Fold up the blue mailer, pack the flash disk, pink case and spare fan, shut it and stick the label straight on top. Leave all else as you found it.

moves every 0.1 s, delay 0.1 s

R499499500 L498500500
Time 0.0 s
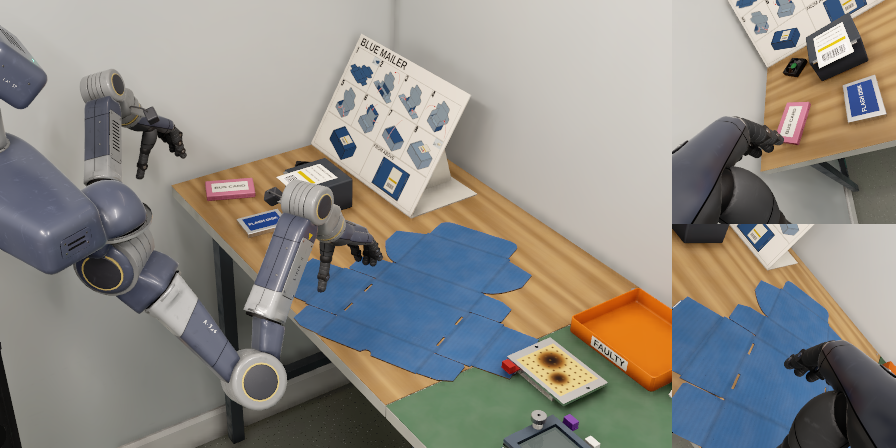C532 R498772645500600500561500579096t515488623i521606624m504606625r487607622l472604602e462775573 L403762730500600500439500421096t515512623i521394624m504394625r487393622l472396602e393756651

B501497495
R498499500 B502490482
L500499499 B503481465
B505472450
B506466441
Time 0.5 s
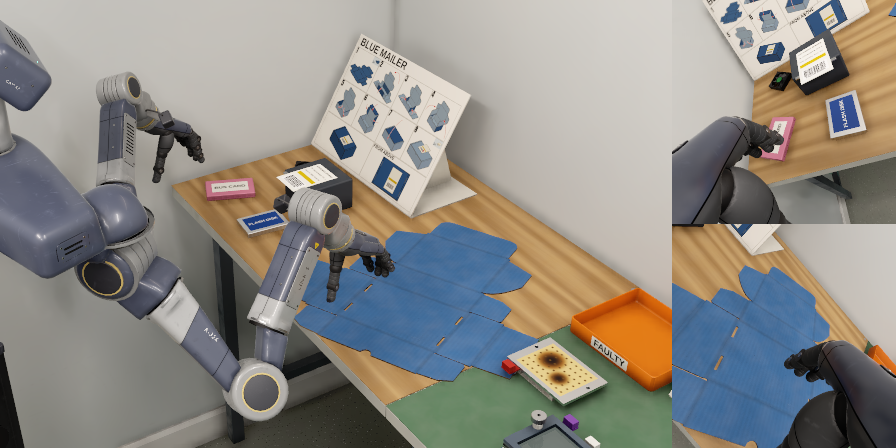C532 R507771628500600500568500573096t515488623i521606624m504606625r487607622l472604602e465775560 L421762722500600500432500427096t515512623i521394624m504394625r487393622l472396602e405756643

B506464436
B505465437
B505469443
B504475454
B503483468
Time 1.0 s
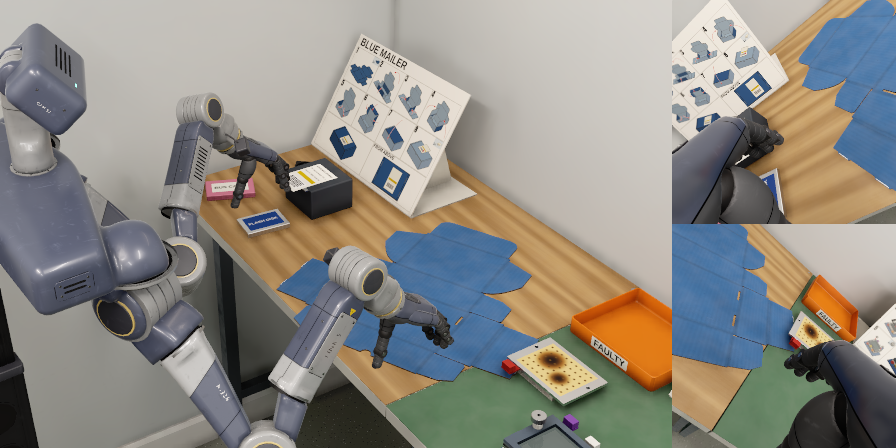C532 R526772582500600501583500556096t515488623i521606624m504606625r487607622l472604602e469775527 L463762693499600500417500444096t515512623i521394624m504394625r487393622l472396602e429756622

B501492485
hold
hold
hold
hold
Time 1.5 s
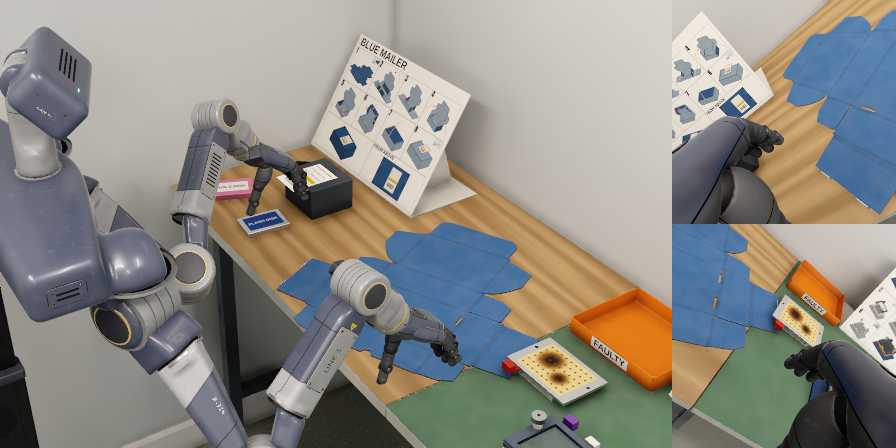C532 R526772579500600500584500554096t515488623i521606624m504606625r487607622l472604602e469775523 L466762691500600500416500446096t515512623i521394624m504394625r487393622l472396602e431756619

hold
hold
hold
hold
hold
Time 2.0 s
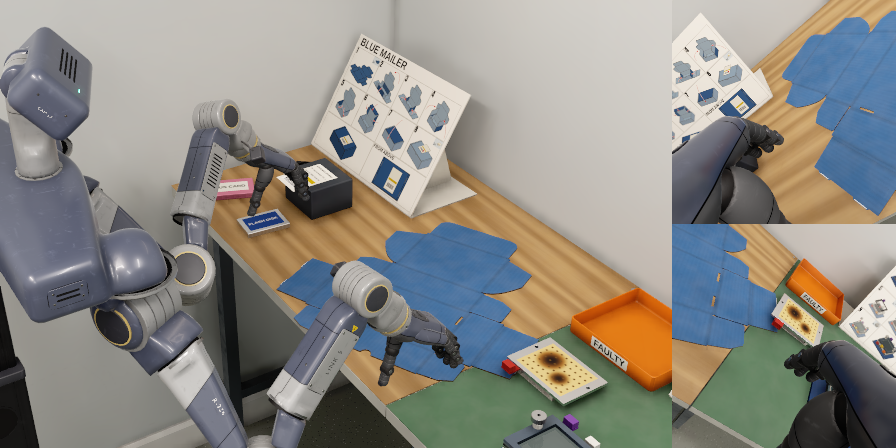C532 R527772578500600500584500554096t515488623i521606624m504606625r487607622l472604602e469775523 L467762690500600500416500446096t515512623i521394624m504394625r487393622l472396602e431756619

L498498504501498500500
L496496512504495500500
L494493520507493499500e499507510
L494488523508492497500e499508513
L499482520508494495500e501506515
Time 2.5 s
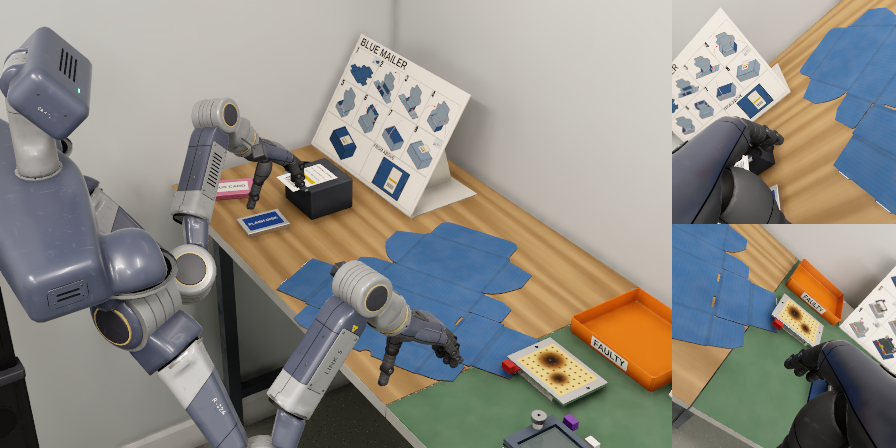C532 R527772578500600500584500554096t515488623i521606624m504606625r487607622l472604602e468775523 L465759698501600509421506438096t515512623i521394624m504394625r487393622l472396602e431758623

L507475511507499493500e502504516
L516469501505504492500e503501517
L521465494504508491500e504499518
L522462489505510491500e504498520
L522461485506512491500e504498522
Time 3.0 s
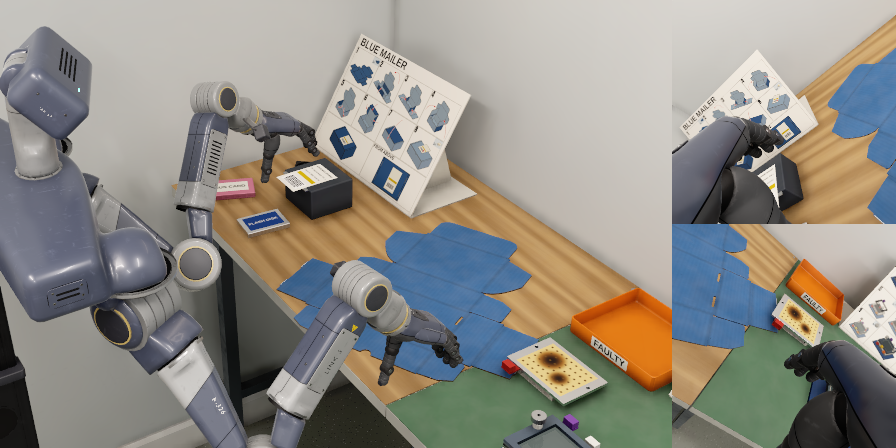C532 R527772578500600500584500554096t515488623i521606624m504606625r487607622l472604602e468775523 L474744699515597518420523445096t515512623i521394624m504394625r487393622l472396602e432759630

R499499500 L521461481506513492500e503498525
L519464478506514494500e502498528
L517468474507516496500e501497529
L515474471507516498500e500496530
L513481469508516501500e499495530
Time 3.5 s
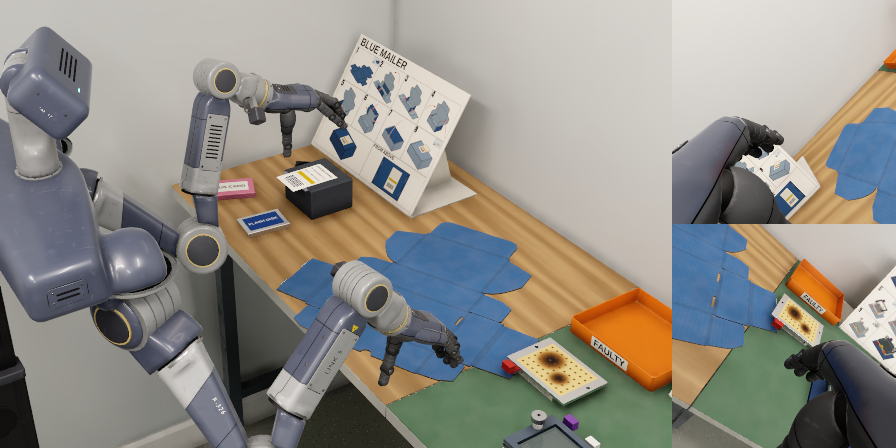C532 R527772578500600500584500554096t515488623i521606624m504606625r487607622l472604602e468775523 L487723685532592524411537475096t515512623i521394624m504394625r487393622l472396602e433757648

L509489469508516505500e497495532
L506499470507516508500e495494534
L505506475505512509500e493495534
L507510484501504507500e490495537
L510513494496496503500e487494538
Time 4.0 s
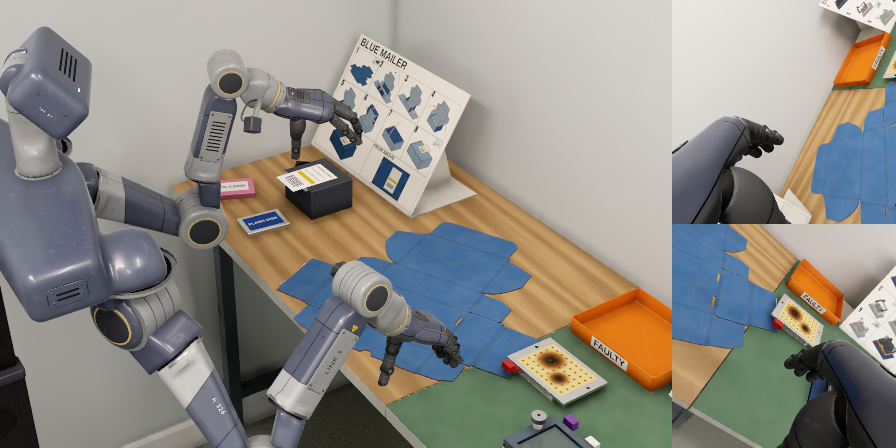C532 R527772578500600500584500554096t515488623i521606624m504606625r487607622l472604602e468775523 L492723671525593529403526499096t515512623i521394624m504394625r487393622l472396602e430753666

L511518501493492502500e485494536
L510524505491490503500e483494534
L507529508490488505500e482493533
L503533511490487505500e481493531
L500535515490486505500e480494528
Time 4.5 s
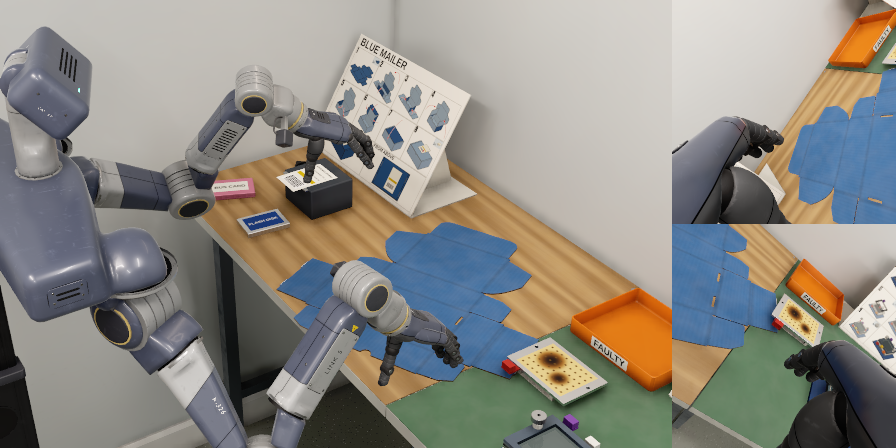C532 R527772578500600500584500554096t515488623i521606624m504606625r487607622l472604602e469775523 L497738673512598518404516476096t515512623i521394624m504394625r487393622l472396602e421750685

L497537518490486506500e480493525
L495537519491485506500e480493523
L492536520492485506500e481493520
L490534521492485506500e482494517
L489530519493486505500e484495514
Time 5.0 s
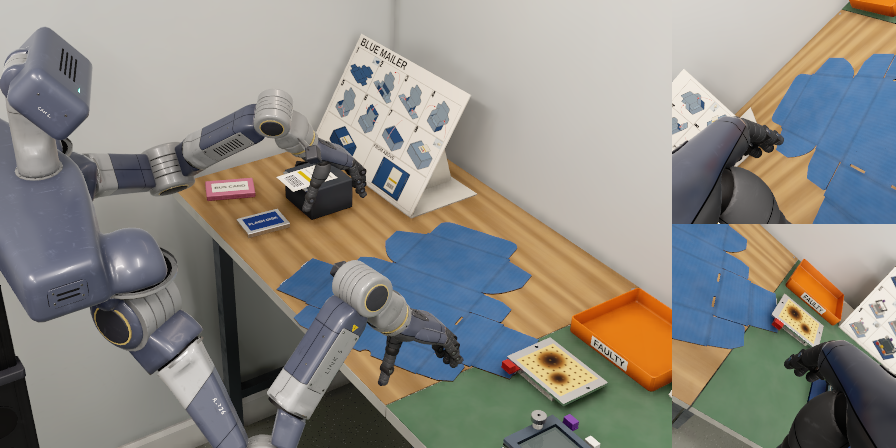C532 R527772578500600500584500554096t515488623i521606624m504606625r487607622l472604602e469775523 L493758683497600502414499449096t515512623i521394624m504394625r487393622l472396602e410746697

L489527518494487504500e486495512
L489522515495489503500e488495510
L490517513496491503500e490498507
L492513510498493502500e493498505
L495508506499496501500e496498503
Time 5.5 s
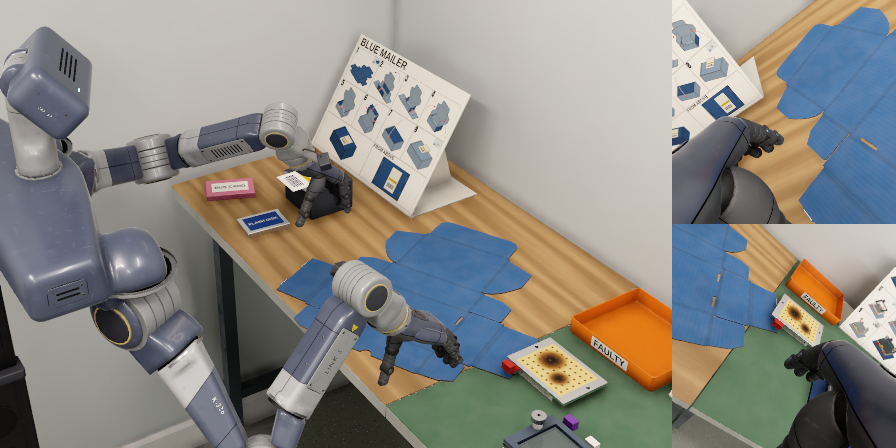C532 R527772578500600500584500554096t515488623i521606624m504606625r487607622l472604602e469775523 L488770691491599492427489433096t515512623i521394624m504394625r487393622l472396602e403744702

L497503502
hold
L499499499500500500500
hold
L499499500
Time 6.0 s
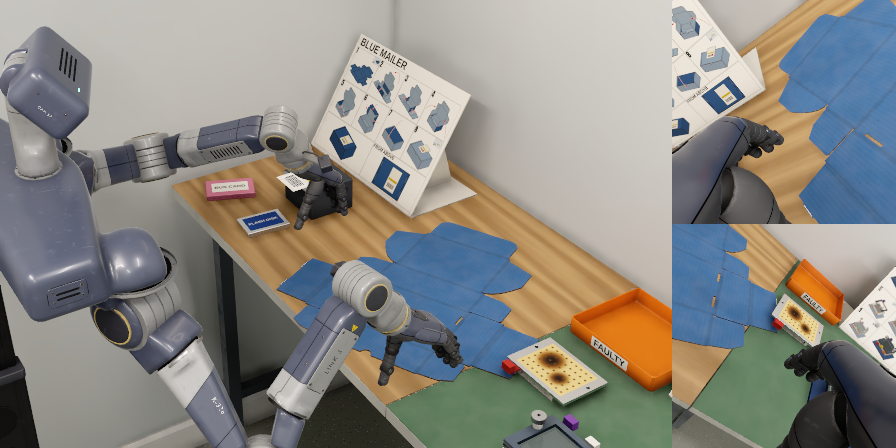C532 R527772578500600500584500554096t515488623i521606624m504606625r487607622l472604602e468775523 L488771692491599492427488432096t515512623i521394624m504394625r487393622l472396602e403744703

hold
hold
L498499500
L497499500
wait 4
R500500504500499500500
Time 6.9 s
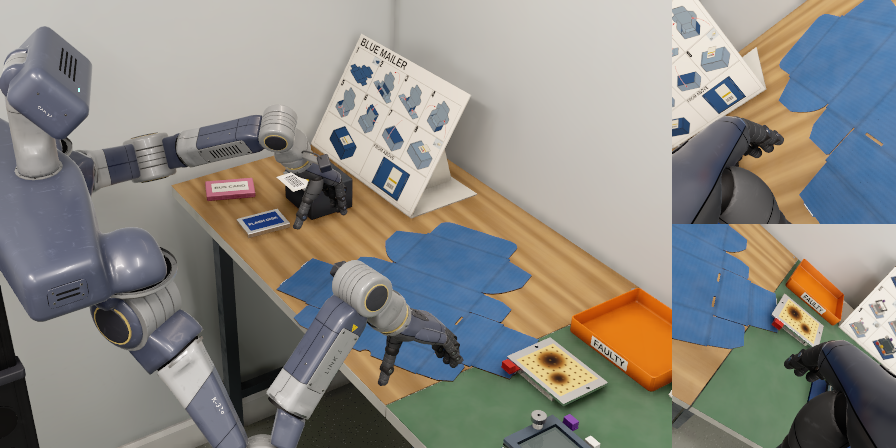C532 R527772578500600500584500554096t515488623i521606624m504606625r487607622l472604602e468775523 L487771692491599492427488432096t515512623i521394624m504394625r487393622l472396602e403744703

R502502509500497501500
R504504516499494502500e510493503
R506507522499492503500e514489504
R507508527499490504500e516488506
R508510532499490504500e519486510
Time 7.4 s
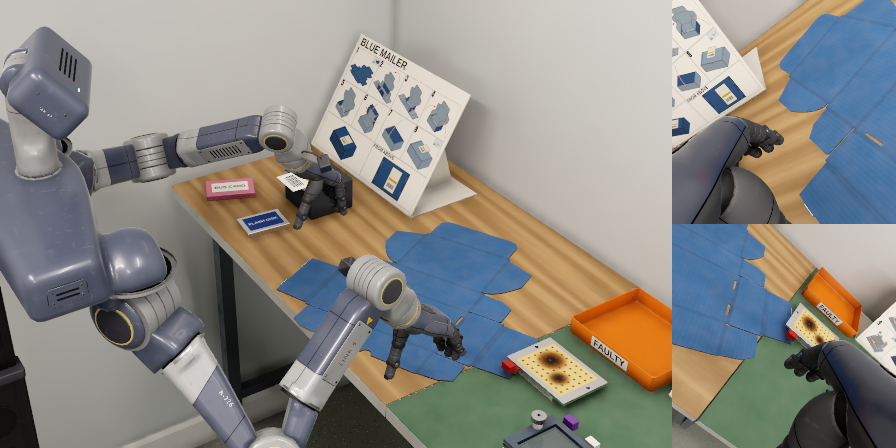C532 R530775588495600498577505564096t515488623i521606624m504606625r487607622l472604602e474771525 L487771692491599492427488432096t515512623i521394624m504394625r487393622l472396602e403744703

R509511536499489504500e521483512
R509512539499488504500e522480515
R509512541499489504500e522478519
R510512542499490504500e523476523
R511510543499491503500e522474526
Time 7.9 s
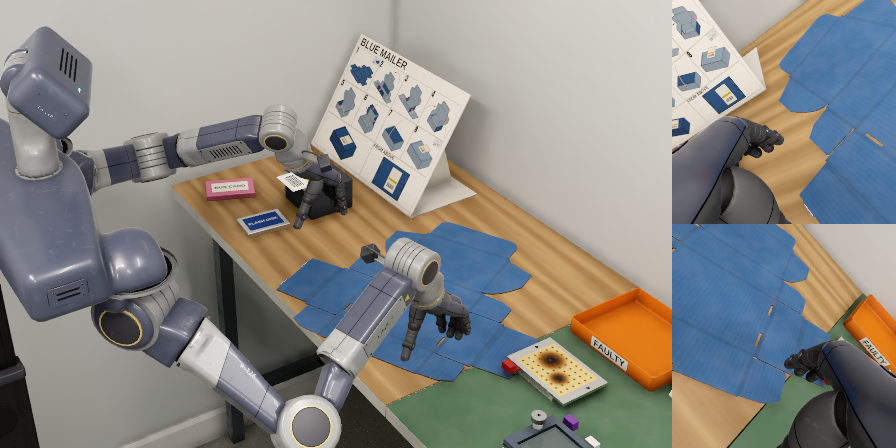C532 R536782609487599493561514578096t515488623i521606624m504606625r487607622l472604602e486760534 L487771692491599492427488432096t515512623i521394624m504394625r487393622l472396602e403744703

R512508542499493502500e521472529
R514505541500494501500e518471531
R516501539501496500500e516470533
R518497536501499498500e513470534
R519497529500502498500e509471531
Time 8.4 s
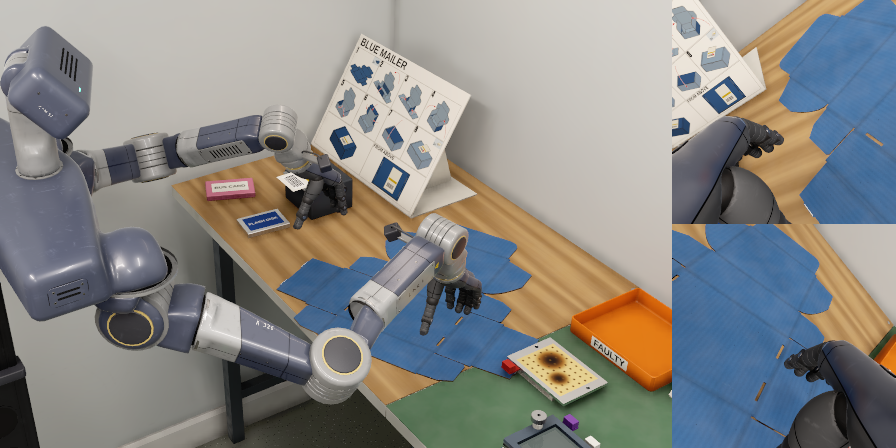C532 R544784631485598490553516583096t515488623i521606624m504606625r487607622l472604602e496743551 L487771692491599492427488432096t515512623i521394624m504394625r487393622l472396602e402744703

R520498520499505499500e505472528
R523497512499507498500e503473525
R525492508500508497500e501473523
R526486505501509496500e499477521
R525482503502509495500e498481518
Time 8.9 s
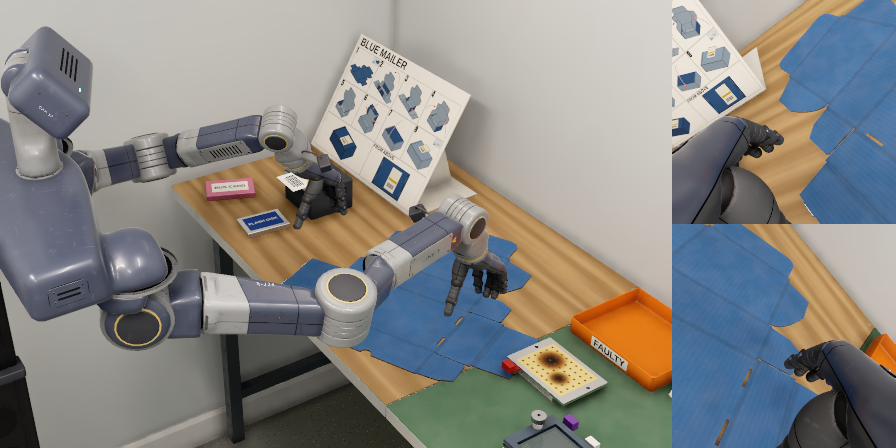C532 R558781639487599491564515576096t515488623i521606624m504606625r487607622l472604602e497728564 L487771692491599492427488432096t515512623i521394624m504394625r487393622l472396602e402744703

R522481502502507494500e498482515
R518482502502506495500e497486515
R514484501502505496500e497491513
R509488500501503497500e498493509 Le501498500
R504494499501502498500
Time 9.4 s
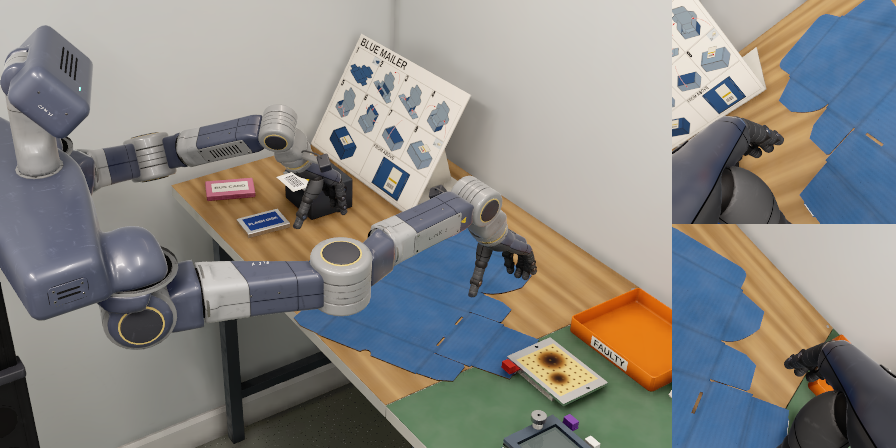C532 R568773640494600495572507569096t515488623i521606624m504606625r487607622l472604602e497722569 L487771692491599492427488432096t515512623i521394624m504394625r487393622l472396602e402744703

R500497499
hold
hold
hold
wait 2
R496499498
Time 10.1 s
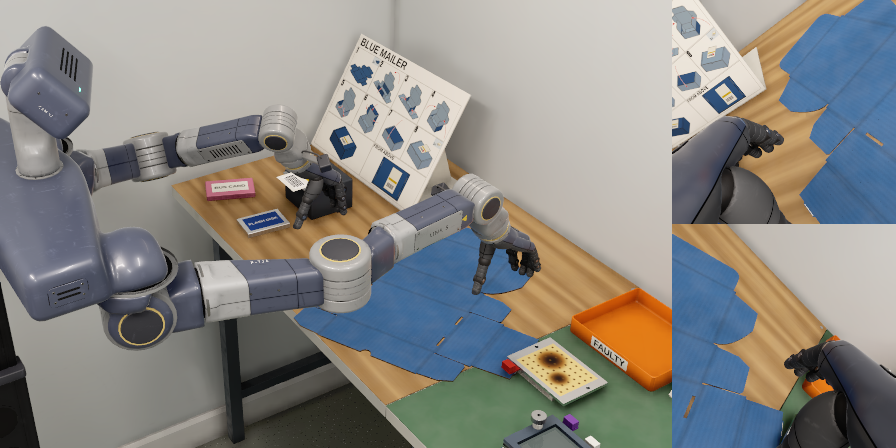C532 R569772640495600496573506568096t515488623i521606624m504606625r487607622l472604602e496721569 L487771692491599492427488432096t515512623i521394624m504394625r487393622l472396602e402744703

hold
L499499499
hold
hold
R498500500 L499500500
R498505499e499506504 L499505500e502505499
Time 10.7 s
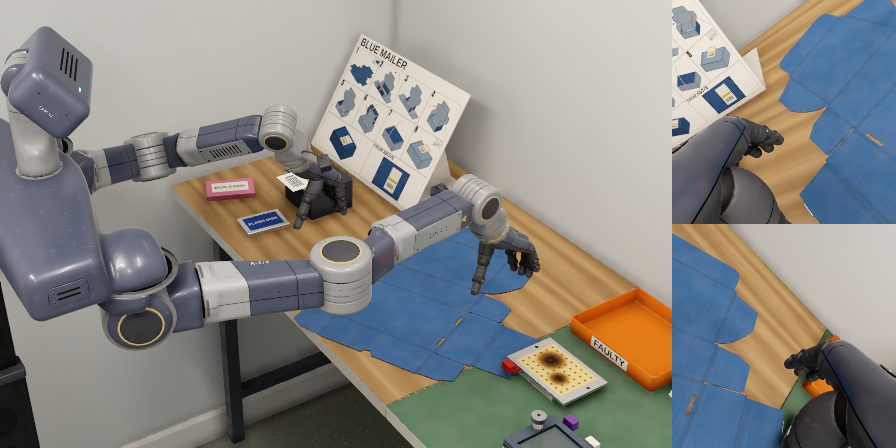C532 R568772640495600496573506568096t515488623i521606624m504606625r487607622l472604602e497721568 L487771692491599492427488432096t515512623i521394624m504394625r487393622l472396602e402744703

R498513499e499514504 L499513500e502514499
R498519499e499521504 L499519499e502520499
R498521500e499523504 L499521499e502522499
R498519499e499522504 L499520499e502521499
R498513499e499516504 L499514500e502515499
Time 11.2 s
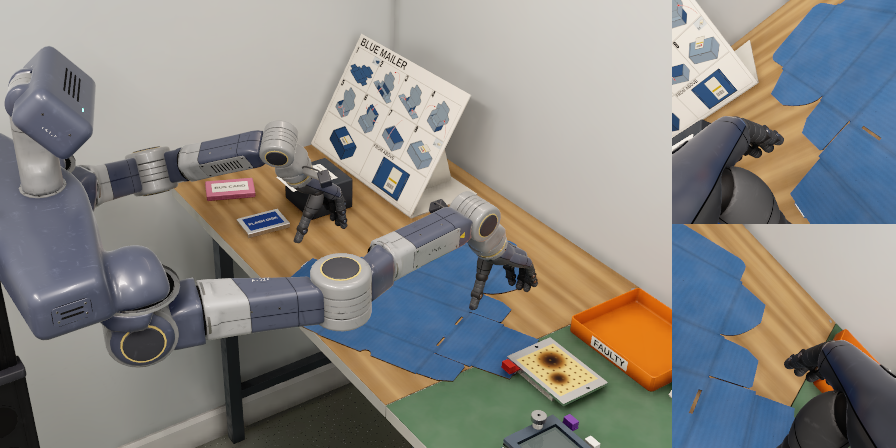C532 R568782640495600496573506568096t515488623i521606624m504606625r487607622l472604602e497728568 L487780692491599492427488432096t515512623i521394624m504394625r487393622l472396602e402752703

hold
hold
hold
hold
hold
R498515498 L500515498
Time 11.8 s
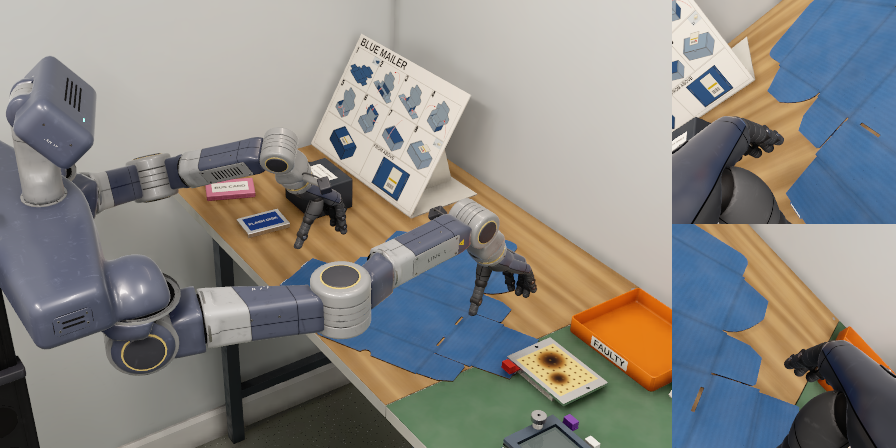C532 R568784640495600496573506568096t515488623i521606624m504606625r487607622l472604602e497732568 L487783692491599492427488432096t515512623i521394624m504394625r487393622l472396602e403756703

R498530497499500499500 L501530497
R499533497 L502533497
R498528498500501500500 L502529498
R497522498 L501523498500501500500e498509497
R497516498 L499516497e499505499
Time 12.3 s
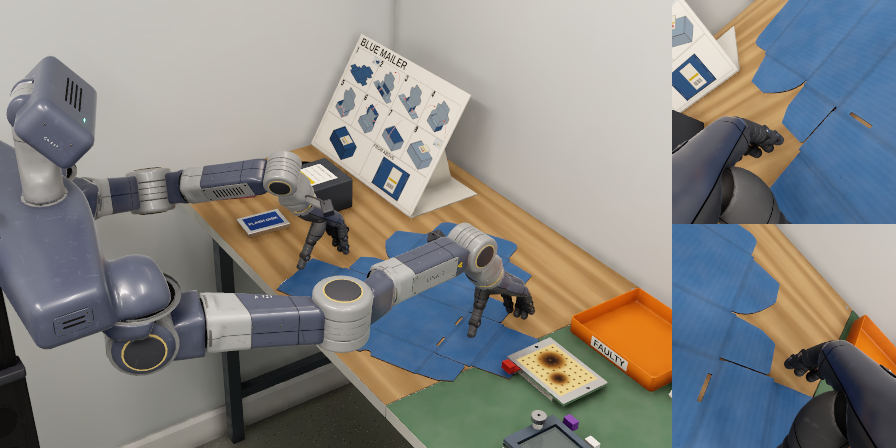C532 R568798639495600495573507568096t515488623i521606624m504606625r487607622l472604602e497740568 L489797691491599492427488432096t515512623i521394624m504394625r487393622l472396602e401764701

R494509497 L498509494
R489503496 L498504492
R485502498 L496502494
R483502501e501496490 L494502499
R480501502m501497501 L492502503m501503501
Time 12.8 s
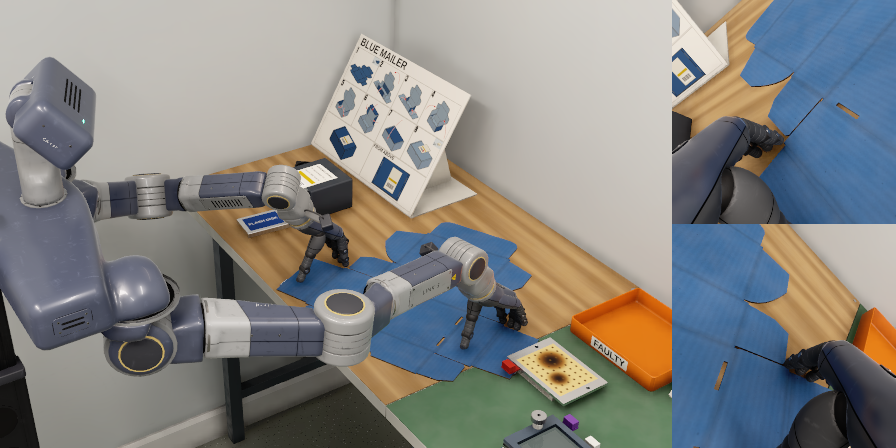C532 R564802638496600496574505567096t515488623i521606624m503609625r487607622l472604602e498740561 L488801688492599492427489433096t515512623i521394624m504391625r487393622l472396602e400765701

R476501501499501501500 L491501504
R472501494499503501500m501496501 L490501504m499504501
R467501487499503502500 L490502505
R464500481498503503500i501499501m500495501e501488474 L489502505499501501500m498504501
R462500478498504503500e499485473 L488501505
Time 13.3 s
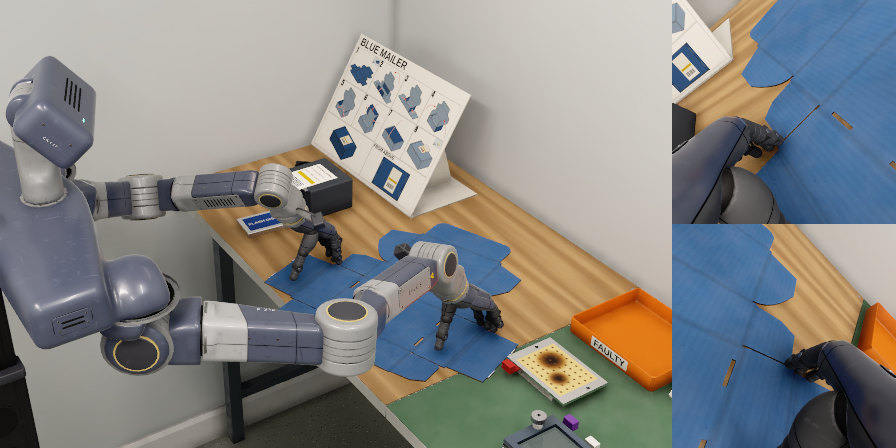C532 R550802635496600496576506564096t515488623i521607624m504608625r487607622l472604602e498735548 L484801691492599493426489433096t515512623i521394624m505393625r487393622l472396602e395767702

R461501477498505503500e497487473 L485501506499502501500
R460501477498505503500 L483502505499504501500i501500500
R460501477498504502500 L481502504499505501500
R461501478498504502500 L479502504499506502500m499502501e480501504
R464501480498504503500 L478502503499507502500
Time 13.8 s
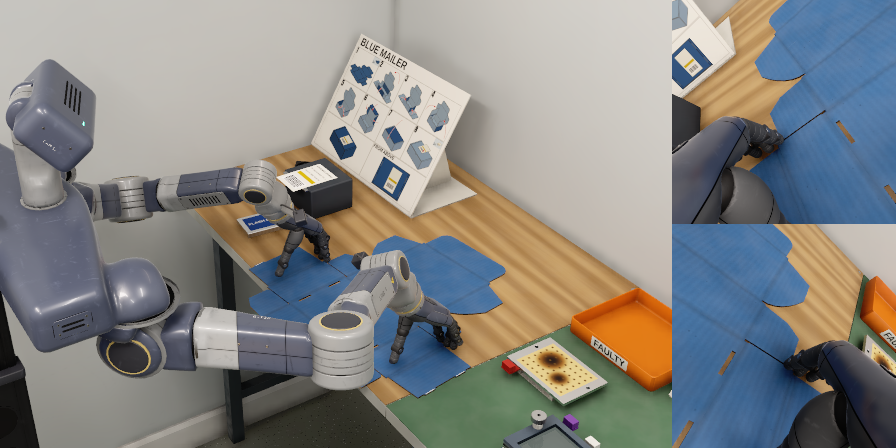C532 R529801623494600495581508558096t515488623i521605624m504606625r487607622l472604602e496729533 L476801694492599493422489439096t515512623i522394624m504394625r487393622l472396602e386769705

R468501483498504503500 L478502501499507501500m499502501
R474501486498503502500m501498501e497495492 L481502500499505501500i499501500
R481498490498502502500e498493496 L486501500499504502500
R493484495e498488498 L493495501m499504501
R504469501500501502500i500502499m500499500e498485500 L500488502
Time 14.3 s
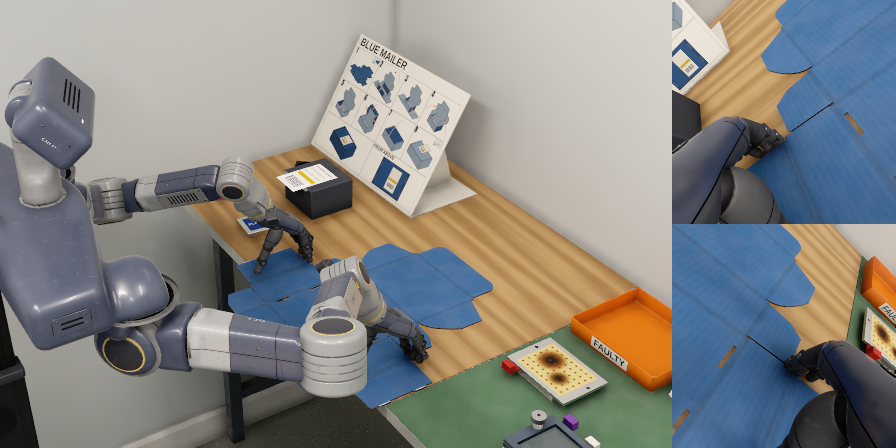C532 R516800616491599494584511553096t515488623i522604625m505604626r487607622l472604602e494725528 L467801694490599494416488447096t515512623i521395624m504393626r487393622l472396602e378770705

R510469504503506506500i500502499m499502499e499492501 L503485502i500499500m500501500
R513478504506511512500e500501499 L503486499500501500500m501498499
R515486503509515516500e501509499 L502490490500502499500
R516491502511518518500m500501500e501514497 L502494480499504498500
R516494502512520519500e501518497 L501498474499505497500
